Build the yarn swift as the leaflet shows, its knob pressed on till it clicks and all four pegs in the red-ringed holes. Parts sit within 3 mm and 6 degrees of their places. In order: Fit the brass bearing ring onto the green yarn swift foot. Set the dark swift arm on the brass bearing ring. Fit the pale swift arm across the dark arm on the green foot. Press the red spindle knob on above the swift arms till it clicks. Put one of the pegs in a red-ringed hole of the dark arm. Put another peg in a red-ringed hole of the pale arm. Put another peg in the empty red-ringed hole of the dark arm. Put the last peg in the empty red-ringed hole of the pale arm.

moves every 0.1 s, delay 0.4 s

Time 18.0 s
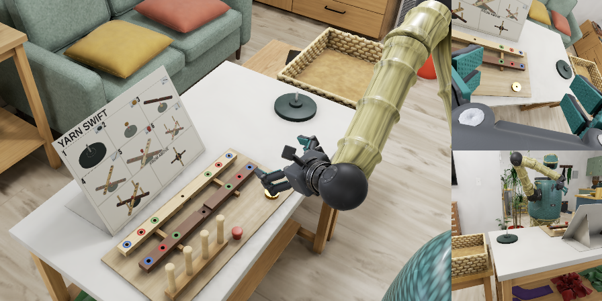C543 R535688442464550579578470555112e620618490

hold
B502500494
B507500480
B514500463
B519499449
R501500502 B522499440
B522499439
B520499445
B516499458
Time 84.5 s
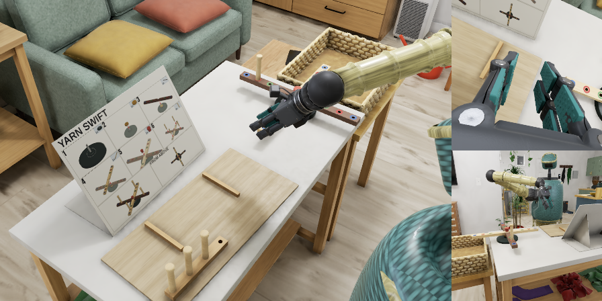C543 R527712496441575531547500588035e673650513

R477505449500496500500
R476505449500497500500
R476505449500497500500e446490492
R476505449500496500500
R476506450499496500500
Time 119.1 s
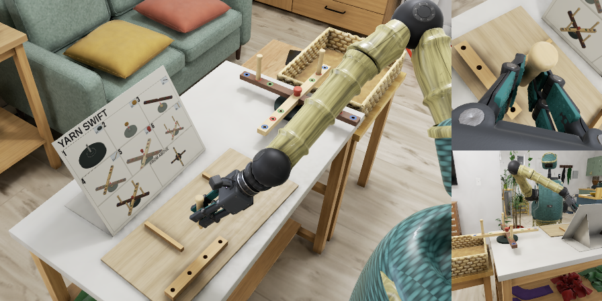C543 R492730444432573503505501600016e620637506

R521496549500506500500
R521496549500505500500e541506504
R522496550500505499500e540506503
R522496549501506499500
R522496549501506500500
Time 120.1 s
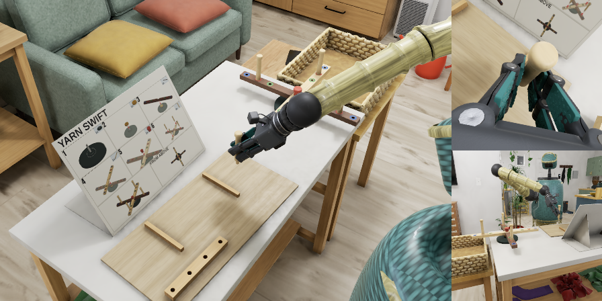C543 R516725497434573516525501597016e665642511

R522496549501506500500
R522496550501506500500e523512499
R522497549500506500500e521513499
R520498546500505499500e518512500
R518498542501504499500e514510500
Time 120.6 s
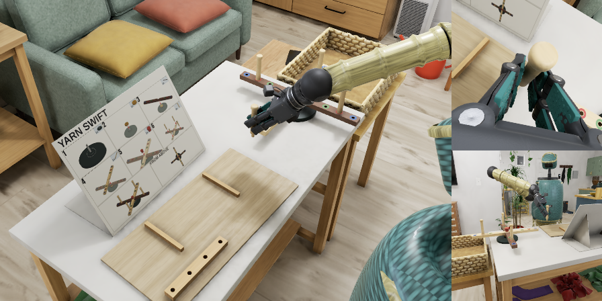C543 R528723524436573523534501594016e680646509

R514499533501504500500e510507500
R510501523500503500500
R507501515500502500500
R504501509
R502502505501501500500
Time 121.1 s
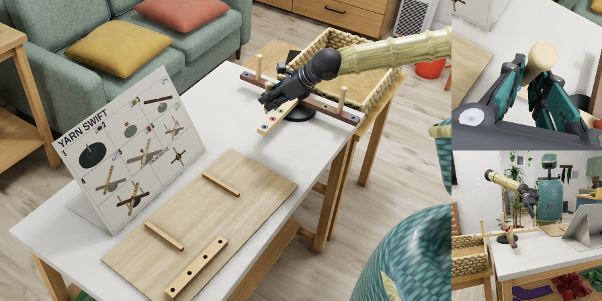C543 R538722546438573528542501591016e688651509

hold
R500501500
hold
hold
hold
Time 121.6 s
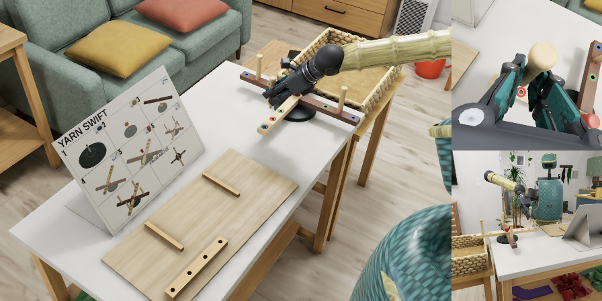C543 R541723552439573530544501590016e691653509

R503505500
R506510501
R507515501
R506517500
R503515500
R501511500
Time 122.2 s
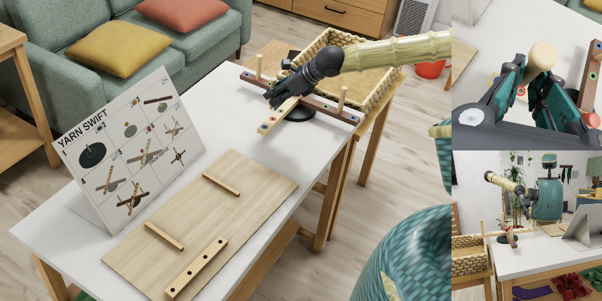C543 R542725553439573530544500590016e692654510

R500510500
R499511499
R499511499
R500511499
R500507500
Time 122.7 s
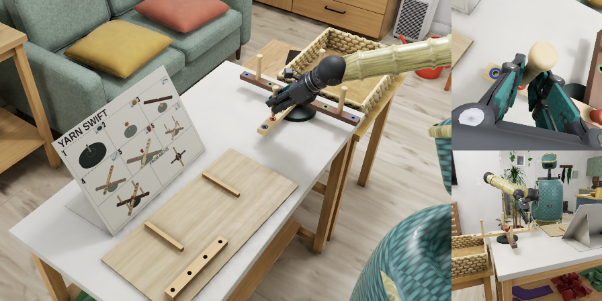C543 R544732553439573530544500590016e692657510

R500502500
hold
hold
hold
R500502499
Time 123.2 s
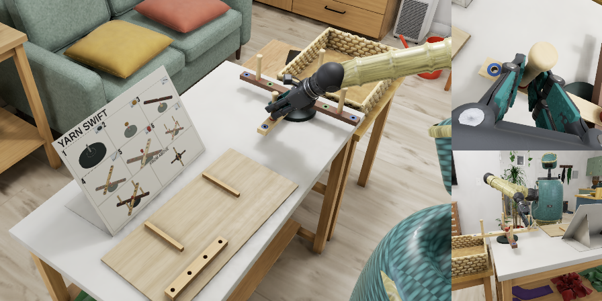C543 R544737553439573530544500590016e691658511

R500503499
R499503500
R499501500500500500522
hold
hold
hold
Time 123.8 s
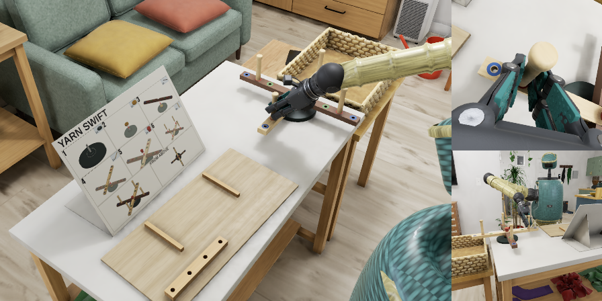C543 R544738553439573530544500590016e691659512

R501498499500500500512
R504491497
R509481495
R516471492
R520466489
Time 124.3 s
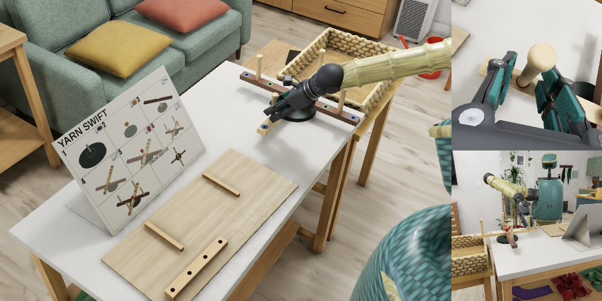C543 R544738553439573530544500590042e691659511

R523463488
R523463488
R521467489
R517472490
R512480493
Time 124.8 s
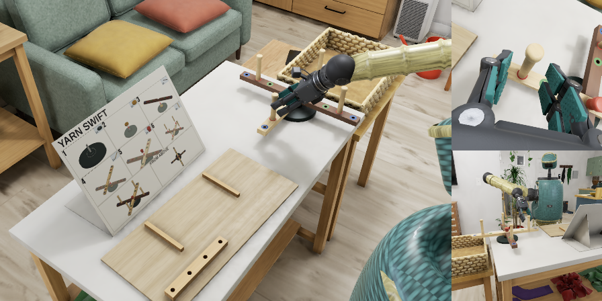C543 R551725549438573530544500590050e703656505

R508486496
R504493498
hold
R499500499
hold
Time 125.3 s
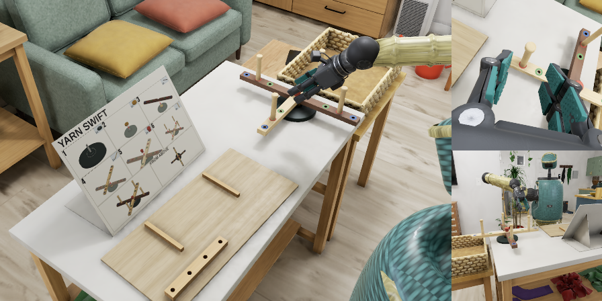C543 R561711544439573530544500590050e713657499

hold
hold
hold
hold
hold
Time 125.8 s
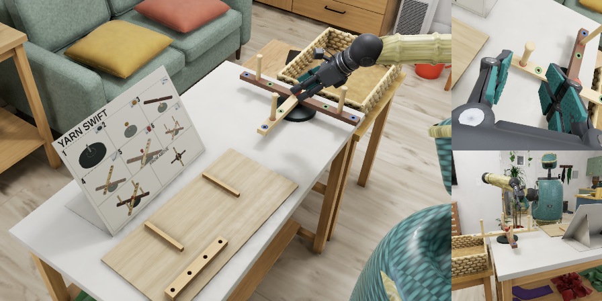C543 R562710544439573530544500590050e714657499

hold
hold
hold
hold
hold
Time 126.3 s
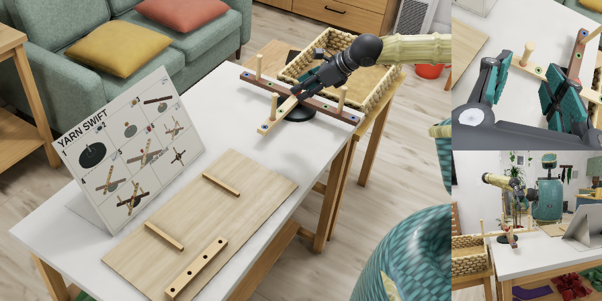C543 R562710544439573530544500590050e714657499

done
